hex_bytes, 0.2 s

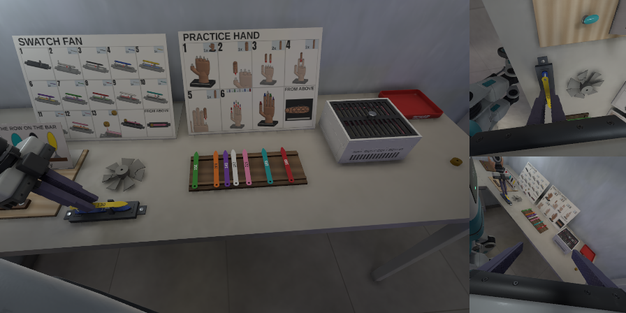R 414 95 35, -37 64 68, 69 -29 66, 128. L -336 466 268, 45 89 4, -8 0 100, 12. Base. Head 17 49. Camera 517, 0 75 66, 100 0 0

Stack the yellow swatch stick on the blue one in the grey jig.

80080080080080080000083C7FF878800800800ED2800800800800800
